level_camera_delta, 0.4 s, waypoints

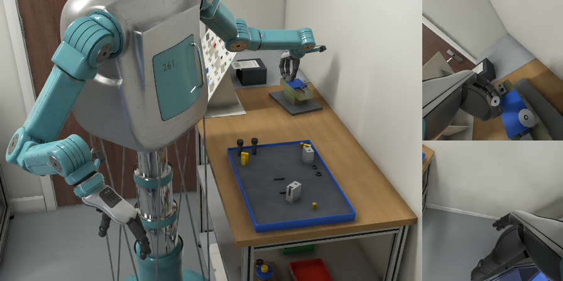R -195 795 893, 0 100 0, 86 0 -51, 96, tips 15 -12 123, 21 106 124, 4 106 125. L 306 928 2016, 0 100 0, 45 0 -89, 20, tips 15 -29 124, 24 -65 126, 6 -65 125. Base. Camera 1888, 0 52 85, 100 1 0

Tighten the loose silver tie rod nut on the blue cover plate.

R500500500 L500500500499593500480t504465484i497519493m499517492 B500500500
